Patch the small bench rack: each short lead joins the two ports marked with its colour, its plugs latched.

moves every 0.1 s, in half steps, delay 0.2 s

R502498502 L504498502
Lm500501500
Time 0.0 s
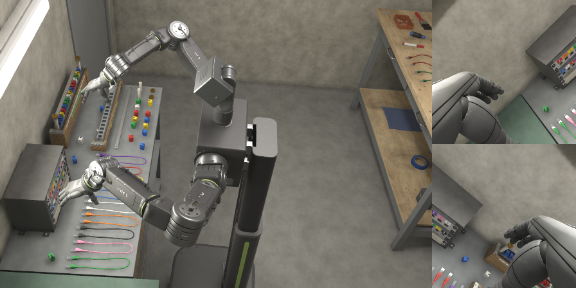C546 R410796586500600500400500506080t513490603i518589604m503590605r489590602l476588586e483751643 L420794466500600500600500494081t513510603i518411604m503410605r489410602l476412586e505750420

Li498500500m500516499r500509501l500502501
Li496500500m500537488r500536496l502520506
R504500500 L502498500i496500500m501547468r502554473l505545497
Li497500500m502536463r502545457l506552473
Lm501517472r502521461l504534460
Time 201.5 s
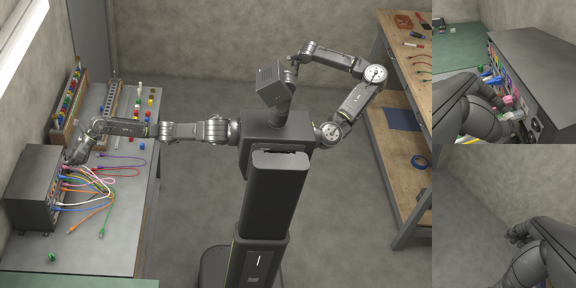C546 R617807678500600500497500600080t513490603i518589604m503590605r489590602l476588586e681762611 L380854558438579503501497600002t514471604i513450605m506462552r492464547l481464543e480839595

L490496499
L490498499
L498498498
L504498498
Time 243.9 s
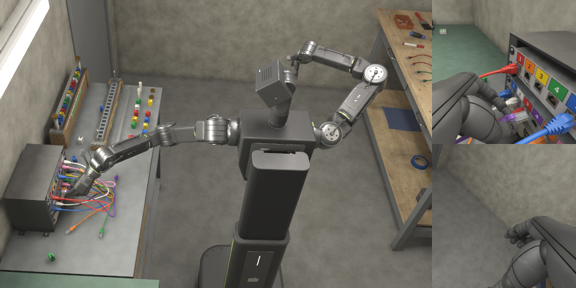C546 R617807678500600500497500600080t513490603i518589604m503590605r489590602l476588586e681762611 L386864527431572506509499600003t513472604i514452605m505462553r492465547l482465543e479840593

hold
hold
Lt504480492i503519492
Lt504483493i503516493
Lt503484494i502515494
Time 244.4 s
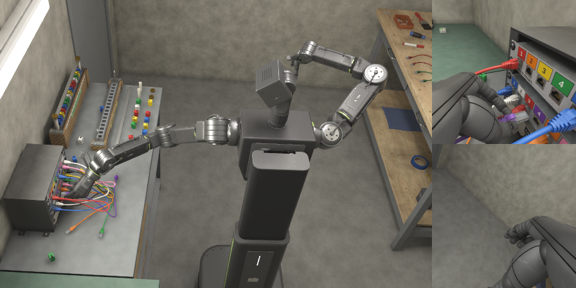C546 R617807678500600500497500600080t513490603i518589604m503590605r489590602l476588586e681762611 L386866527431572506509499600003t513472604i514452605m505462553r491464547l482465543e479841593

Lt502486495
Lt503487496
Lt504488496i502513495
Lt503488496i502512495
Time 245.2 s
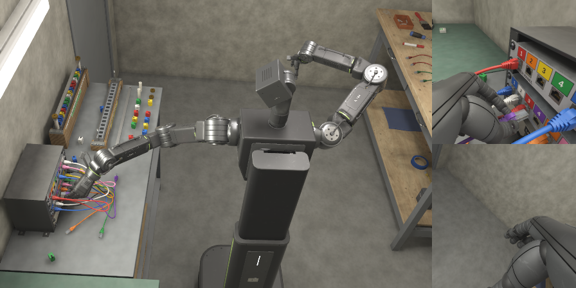C546 R617807678500600500497500600080t513490603i518589604m503590605r489590602l476588586e681762611 L386866527431572506509499600003t515472604i513451605m505462552r491464547l482465543e479841593

L500502500498502500500
L496510504492504500500e510514493
L492516508486506499500e514520493
L491522511482506499500
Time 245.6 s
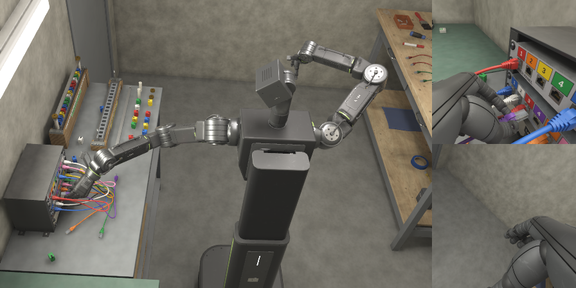C546 R617807678500600500497500600080t513490603i518589604m503590605r489590602l476588586e681762611 L386866527431572506509500600003t514472604i513451605m505462552r491464547l482465543e479841593

L488520509482506501500
L490512505488504501500
L492506500
hold
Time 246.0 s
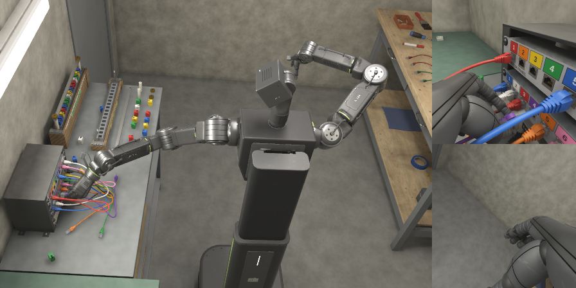C546 R617807678500600500497500600080t513490603i518589604m503590605r489590602l476588586e681762611 L385869528431573503511507599003t514472604i513451605m505462552r491464547l482465543e481844591

hold
hold
hold
L500496498504498502500
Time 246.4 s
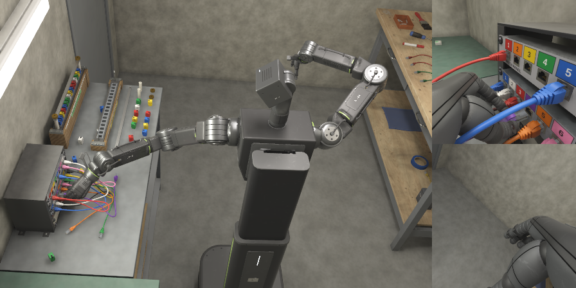C546 R617807678500600500497500600080t513490603i518589604m503590605r489590602l476588586e681762611 L383870529431573501513511599003t514472604i513451605m505462552r491464547l482465543e481844591

L500496498506496502500
L498496498
L498496498504498500500t499489497
hold
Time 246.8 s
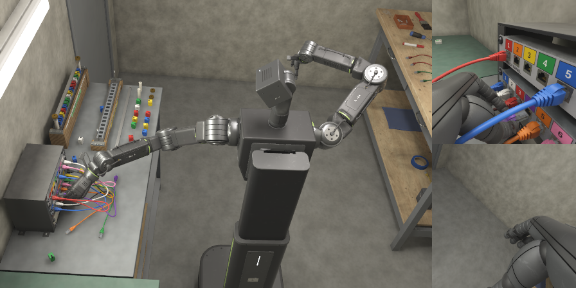C546 R617807678500600500497500600080t513490603i518589604m503590605r489590602l476588586e681762611 L383870529431572501512509599003t514472604i513451605m505462552r491464547l482465543e480844591

hold
hold
hold
L502498498502498500500t502488496
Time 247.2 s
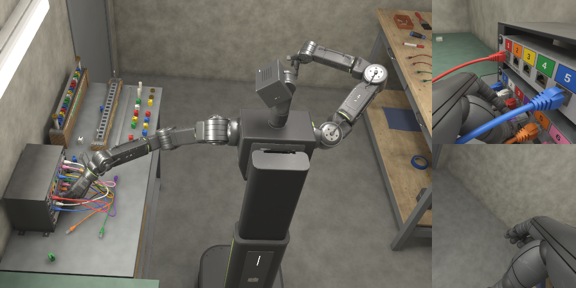C546 R617807678500600500497500600080t513490603i518589604m503590605r489590602l476588586e681762611 L382870529431572502511508599003t512472604i513451605m505462552r491464547l482465543e479843591

L502498498512492501500
L502498498520486501500
L502498498518486501500
L500498498
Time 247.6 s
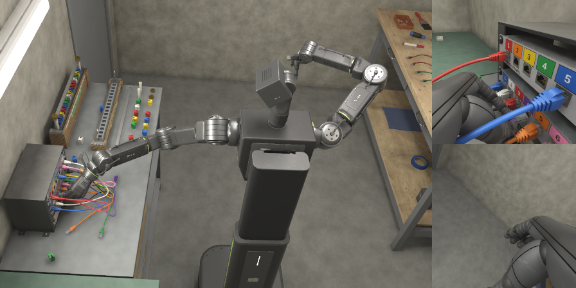C546 R617807678500600500497500600080t513490603i518589604m503590605r489590602l476588586e681762611 L382870529431572502510506599003t512472604i513451605m505462552r491464547l482465543e479842591

L498498498506496500500
L494498498
L492498498
L488498497
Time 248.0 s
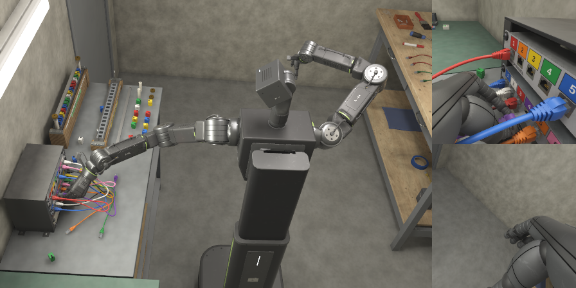C546 R617807678500600500497500600080t513490603i518589604m503590605r489590602l476588586e681762611 L382870529431572504504498600003t512472604i513451606m505462552r491464547l482465543e477840592

L488498497
L500500498
Lt504489496
hold
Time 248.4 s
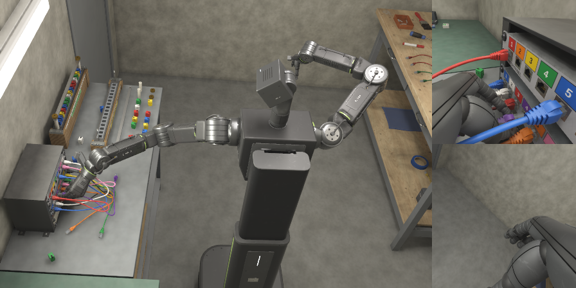C546 R618808678500600500497500600080t513490603i518589604m503590605r489590602l476588586e681762611 L381869529431572504504498600003t511472604i513451605m505462552r491464547l482465543e476839591

hold
hold
hold
L500500498t501489497i502513495
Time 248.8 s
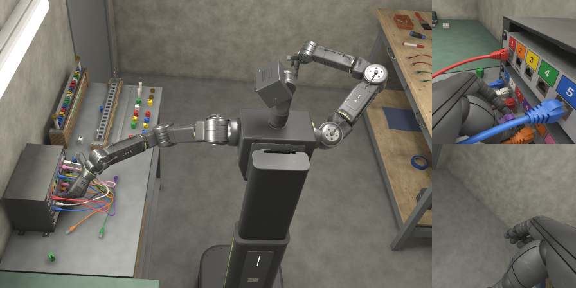C546 R617807678500600500497500600080t513490603i518589604m503590605r489590602l476588586e681762611 L382869529431572504504498600003t512472604i513451605m505462552r491464547l482465543e476839591

L506500498
L514498497
L520492495500500502500
L522484491498500506500
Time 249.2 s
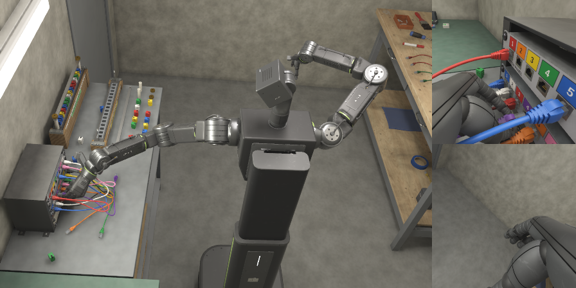C546 R617807678500600500497500600080t513490603i518589604m503590605r489590602l476588586e681762611 L382870529431572504504498600003t512473604i513451605m505462552r491464547l482465543e476839591

L521480487498500508500
L519478485498500508500t503488497i502512496
L513482487
hold
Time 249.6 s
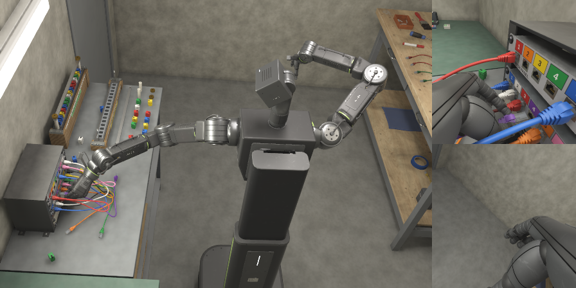C546 R617807678500600500497500600080t513490603i518589604m503590605r489590602l476588586e681762611 L384868528430571504504498600003t511473604i513452605m505462552r491464547l482465543e478840593

hold
L504498498
hold
hold
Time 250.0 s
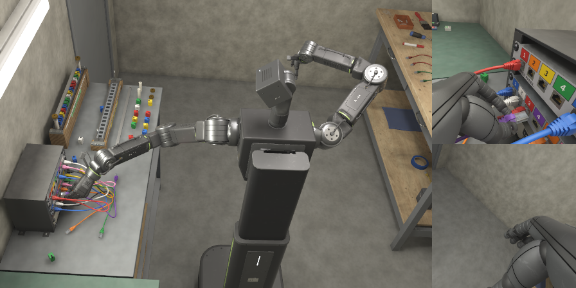C546 R617807678500600500497500600080t513490603i518589604m503590605r489590602l476588586e681762611 L386866527428569504504499600003t512473604i513451606m505462552r491464547l482465543e479841593

L498506502500500498500
L492512506502500496500
L488518509502500494500
L488518509502500494500
